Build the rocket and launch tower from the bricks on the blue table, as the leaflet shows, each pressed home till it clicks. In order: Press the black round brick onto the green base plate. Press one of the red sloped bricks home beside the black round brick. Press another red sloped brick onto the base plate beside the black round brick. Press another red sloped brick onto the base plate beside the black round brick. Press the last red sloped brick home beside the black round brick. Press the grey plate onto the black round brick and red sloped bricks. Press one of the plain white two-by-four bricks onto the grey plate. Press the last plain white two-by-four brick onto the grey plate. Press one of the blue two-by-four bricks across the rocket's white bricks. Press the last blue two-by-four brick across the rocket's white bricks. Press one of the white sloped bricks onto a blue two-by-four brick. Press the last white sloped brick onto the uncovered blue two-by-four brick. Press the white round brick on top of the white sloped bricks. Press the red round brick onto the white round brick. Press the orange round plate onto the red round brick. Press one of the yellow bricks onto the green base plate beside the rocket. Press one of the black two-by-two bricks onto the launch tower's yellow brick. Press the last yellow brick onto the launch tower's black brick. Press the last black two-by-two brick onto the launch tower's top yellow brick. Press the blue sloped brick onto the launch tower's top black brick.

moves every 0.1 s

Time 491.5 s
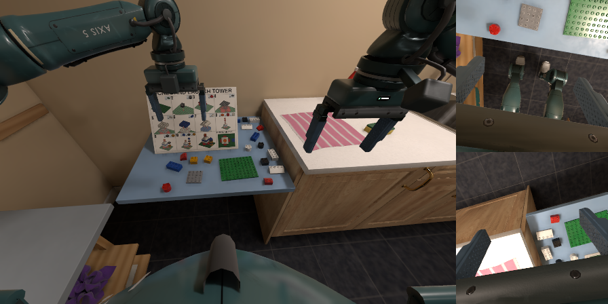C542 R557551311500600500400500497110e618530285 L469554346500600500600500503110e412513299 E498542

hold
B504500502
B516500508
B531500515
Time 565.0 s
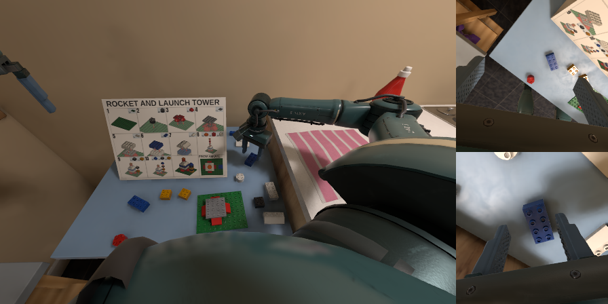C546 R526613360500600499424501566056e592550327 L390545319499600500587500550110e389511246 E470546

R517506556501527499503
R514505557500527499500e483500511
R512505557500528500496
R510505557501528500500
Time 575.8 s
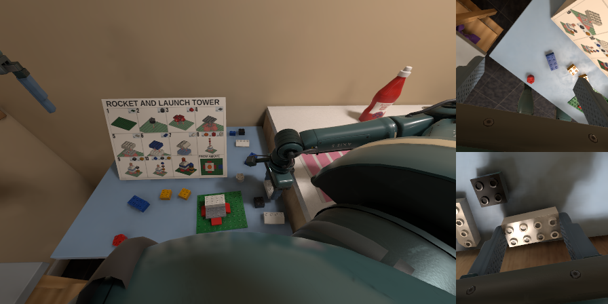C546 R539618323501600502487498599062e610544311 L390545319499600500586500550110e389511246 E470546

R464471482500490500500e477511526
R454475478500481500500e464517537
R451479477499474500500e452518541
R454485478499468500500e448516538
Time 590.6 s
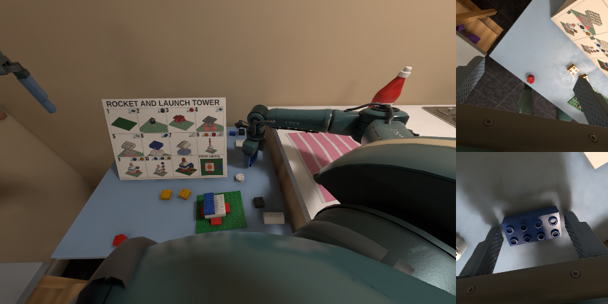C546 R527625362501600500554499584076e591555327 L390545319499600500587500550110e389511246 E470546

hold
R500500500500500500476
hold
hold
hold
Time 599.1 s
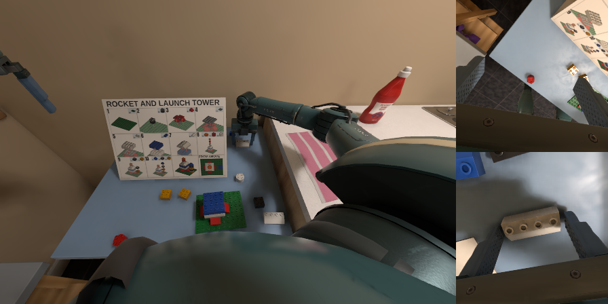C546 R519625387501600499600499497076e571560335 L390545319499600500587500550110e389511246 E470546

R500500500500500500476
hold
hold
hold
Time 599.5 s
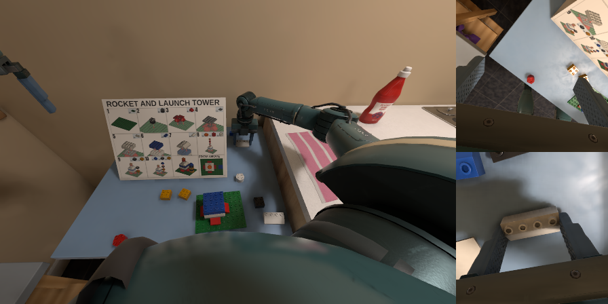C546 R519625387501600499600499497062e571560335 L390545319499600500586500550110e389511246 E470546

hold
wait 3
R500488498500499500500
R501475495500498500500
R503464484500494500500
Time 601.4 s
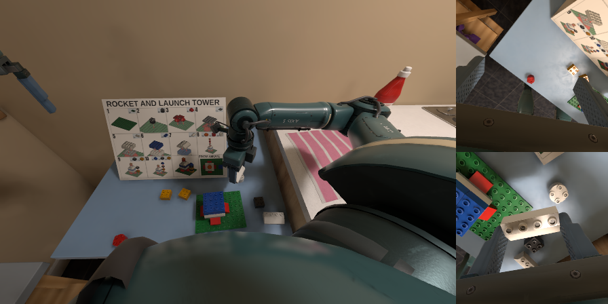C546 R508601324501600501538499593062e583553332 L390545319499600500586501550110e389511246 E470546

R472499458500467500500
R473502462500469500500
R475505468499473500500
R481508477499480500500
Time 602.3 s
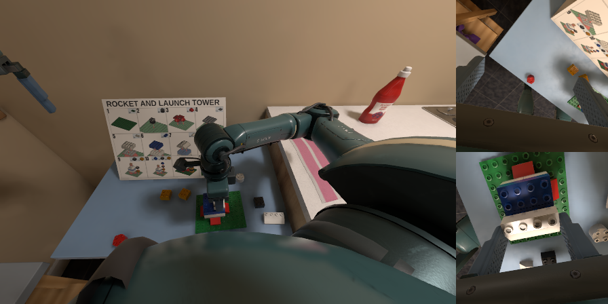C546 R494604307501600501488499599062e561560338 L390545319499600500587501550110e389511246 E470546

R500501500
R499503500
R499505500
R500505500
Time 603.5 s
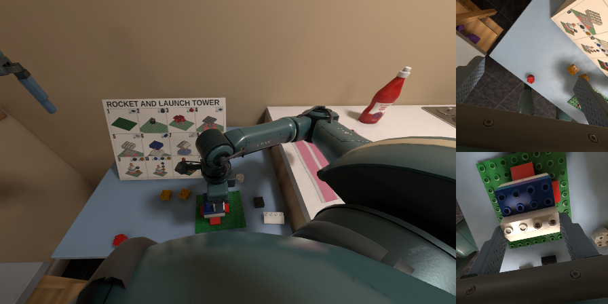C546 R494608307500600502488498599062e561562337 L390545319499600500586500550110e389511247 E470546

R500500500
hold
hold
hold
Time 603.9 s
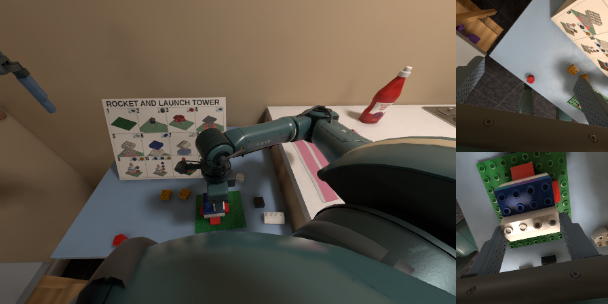C546 R494608307500600501488499599062e561562337 L390545319499600500586500550110e389511246 E470546

R501500499499500499514
R501501499500500499512
hold
R500500500
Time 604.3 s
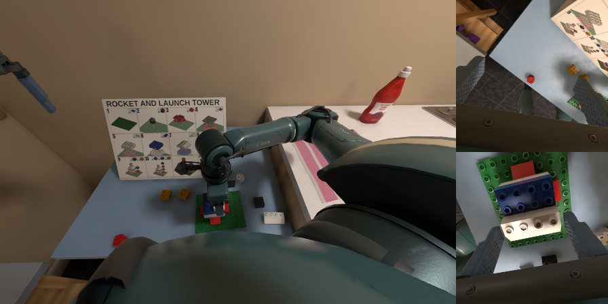C546 R494608307501600501489499599074e561562337 L390545319499600500587500550110e389511246 E470546

R500498500
R500489501
R503480502500498500500
R515477506500492500500
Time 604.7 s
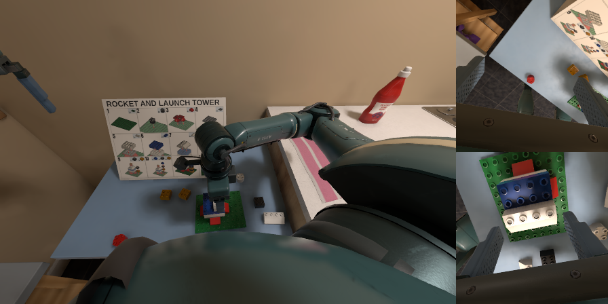C546 R495602307501600501486499599074e561560338 L390545319499600500587500550110e389511246 E470546

R528481511500485500500
R537492515500481500500
R538502515499480500500
R531506512499484500500
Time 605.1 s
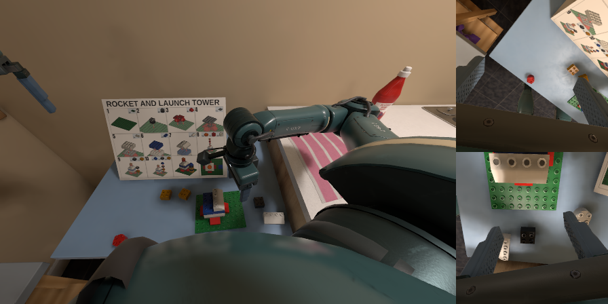C546 R510600313501600501461500592074e578554334 L390545319499600500587500550110e389511246 E470546

R521505508500489500500
R511503505500494500500
hold
hold
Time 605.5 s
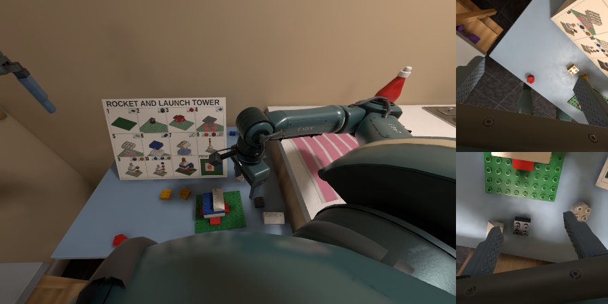C546 R514601315501600500454500589074e587552330 L390545319499600500586500550110e389511246 E470546

hold
B496502500
B486508501
B472516501
B460522501
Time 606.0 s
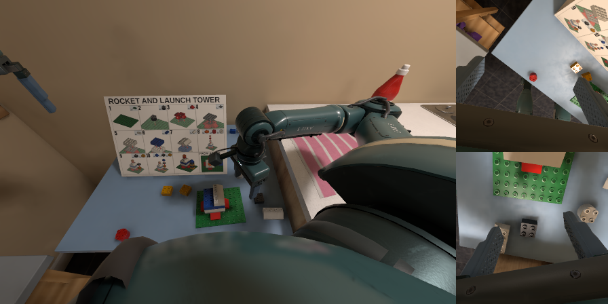C546 R514601314501600500454500589074e586552327 L390545319499600500587501550110e389511243 E470546

B456525501
B460522502
B471516501
B486508501
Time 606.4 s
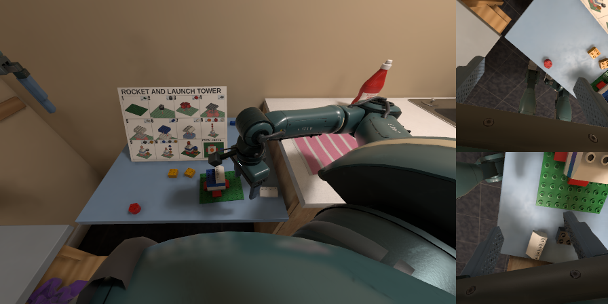C546 R514600315501600501454500589074e586552331 L390545319499600500586500550110e389511247 E470546

hold
hold
hold
hold
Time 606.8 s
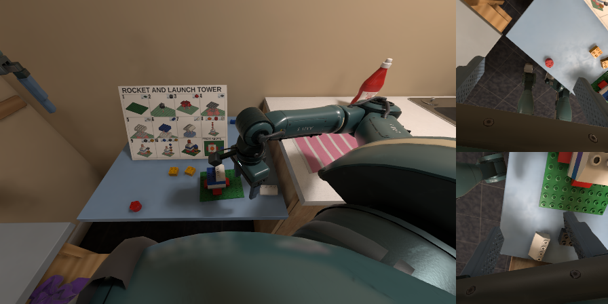C546 R514601314501600500454500589074e586552330 L390545319499600500587500550110e389511246 E470546

hold
R500500500
hold
hold
R505501502500493500500
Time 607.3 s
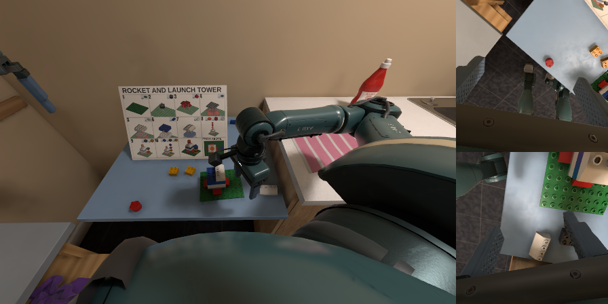C546 R514601315501600500454500589074e586552330 L390545319499600500586500550110e389511246 E470546

R511502505500486500503
R518504507500478500500
R522504509500472500504
R525505510500467500500
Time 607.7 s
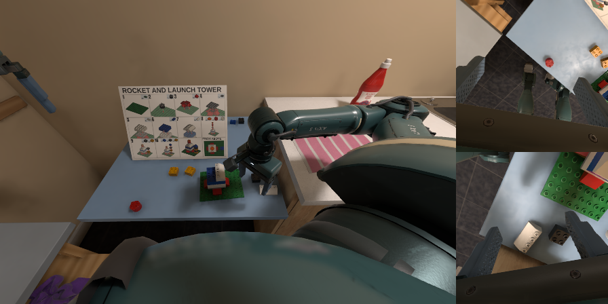C546 R522602318501600500427500568078e594550325 L390545319499600500587500550110e389511246 E470546

R527506511500464501500
R529508511500463500500
R528511511500463500500
R524520510500467500500
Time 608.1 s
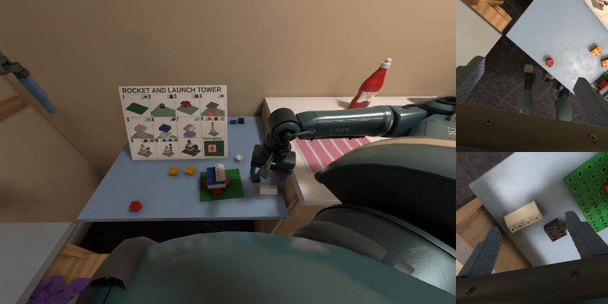C546 R533606322501600500402501522078e606544315 L390545319499600500587500550110e389511246 E470546

R520528508500473500500
R513529505500484500500
R506524502500492500500
R501514501
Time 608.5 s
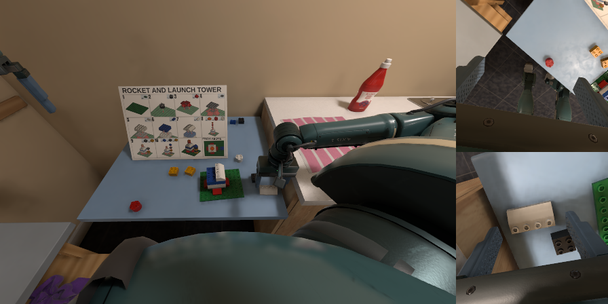C546 R538616324501600500400501502078e609544312 L390545319499600500586500550110e389511246 E470546

hold
hold
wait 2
R501510501
R502519501501501500503
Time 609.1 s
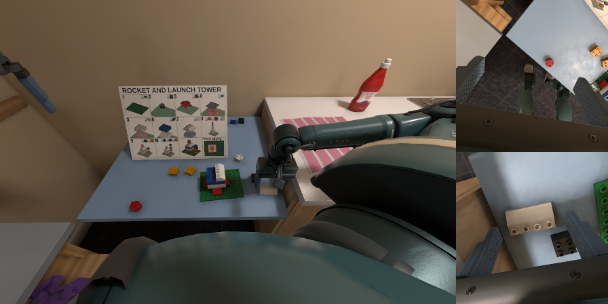C546 R538619324501600500400501501078e609544312 L390545319499600500586500550110e389511246 E470546

R502519501
R501512500501500500496
R500506500
hold
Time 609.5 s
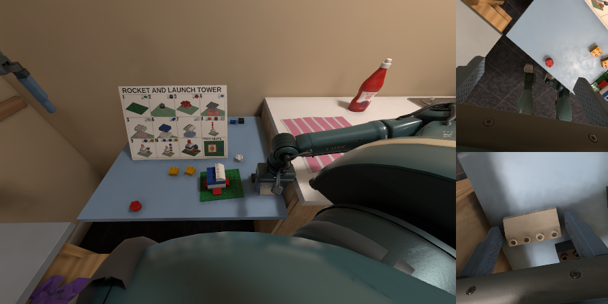C546 R539625325501600501400501502077e608546313 L390545319499600500586500550110e389511246 E470546

hold
R500500500500500500476
hold
hold
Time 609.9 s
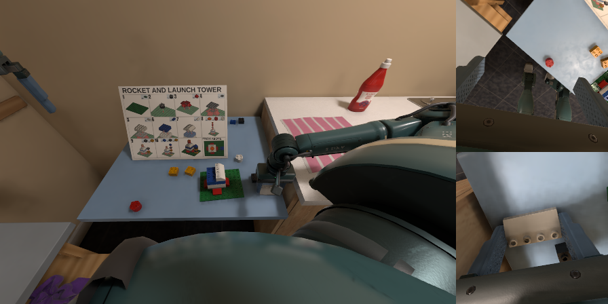C546 R539625325501600501400501502063e608546313 L390545319499600500587500550110e389511246 E470546

hold
hold
hold
R499488501
R495475501
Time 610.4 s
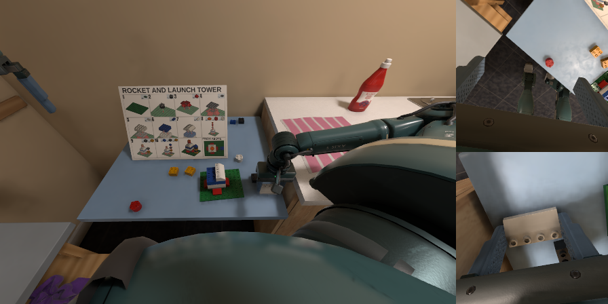C546 R538622325501600501400501502062e608546312 L390545319499600500586501550110e389511246 E470546

R484464502500502500500
R471459504500506500500
R461455506499510500500e469508531
R456455506499515500500
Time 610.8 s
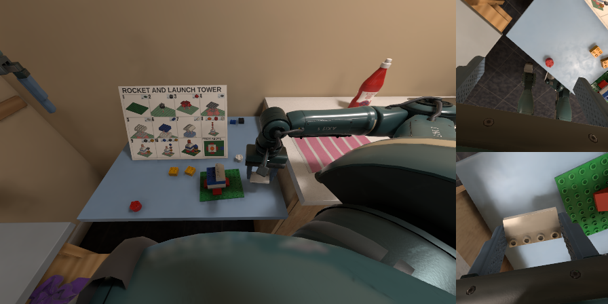C546 R526604326500600501401500512062e602547319 L390545319499600500586501550110e389511246 E470546

R454455506500521500500
R455458505500526500500
R458462505500531500500
R461466505500533500500
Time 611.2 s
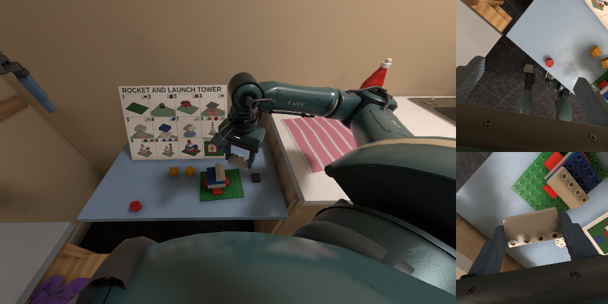C546 R508587328501600501413500549062e583548333 L390545319499600500586501550110e389511246 E470546

R464471505500535500500e459486519
R466477504500536500500e465481515
R469487504500537500500e468483510
R471497503500537500500e473484508
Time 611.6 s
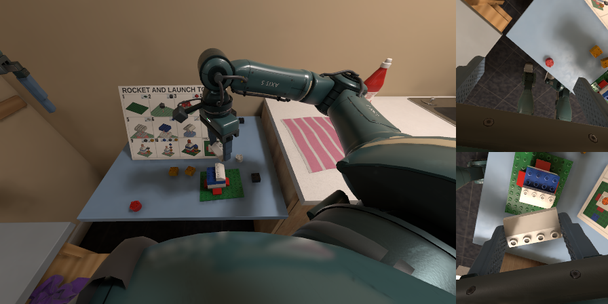C546 R495579330501600501443500582062e567542339 L390545319499600500587500550110e389511246 E470546

R473516503500536500500e477495505
R477533503500532500500e481511503
R484545502500523501500e490518501
R492550500501513501500e496521499
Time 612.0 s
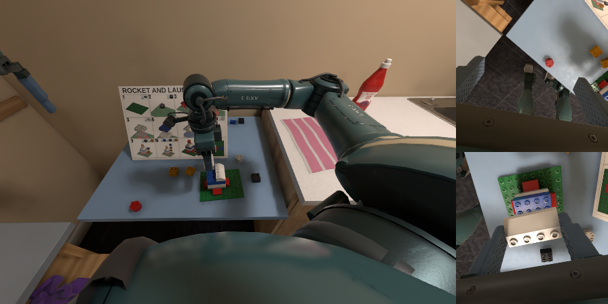C546 R486591331501600500485500599062e558544341 L390545319499600500586500550110e389511246 E470546

R497541500e500520498
R499528500
R500515500
hold
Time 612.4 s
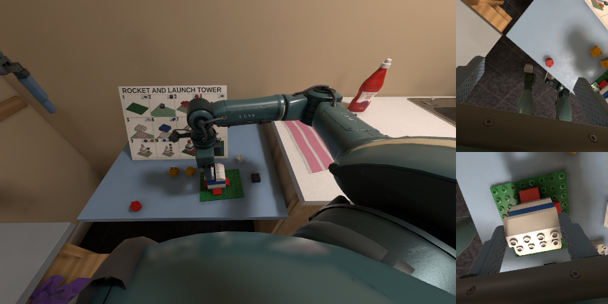C546 R485604331501600501489499599062e558550340 L390545319499600500587500550110e389511246 E470546

R500500500500501500500
R500500500
hold
hold
R503502500
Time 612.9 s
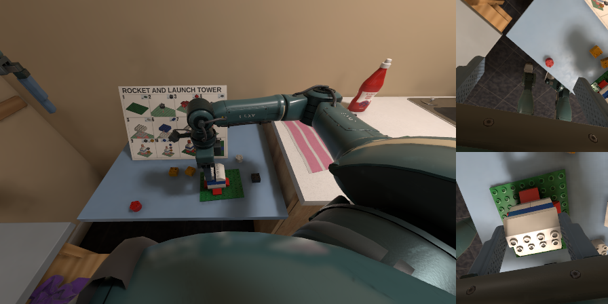C546 R485604331501600501490499599062e558550340 L390545319499600500586500550110e389511246 E470546

R505504500
R504505501
R502505501
R500505500
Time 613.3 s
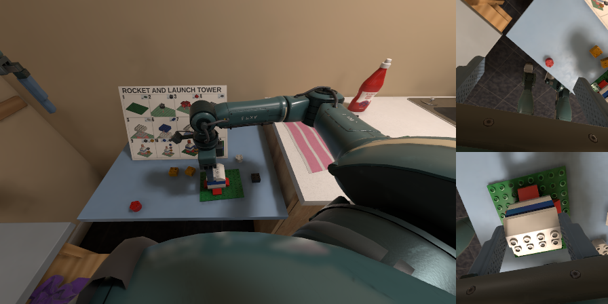C546 R486606331501600501489499599062e560551340 L390545319499600500586500550110e389511246 E470546

R500506500
R500508499
R501511499
R501515499
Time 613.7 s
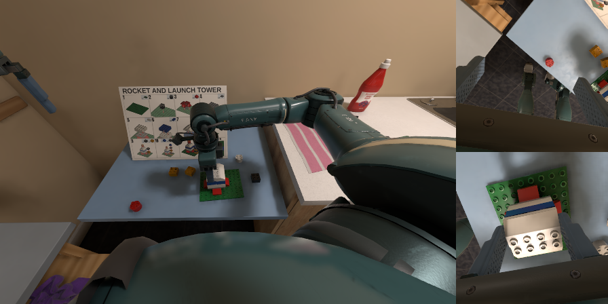C546 R486607332501600502489498599062e560551340 L390545319499600500587500550110e389511247 E470546

R502516498
R501509499
R501502500
R500500500
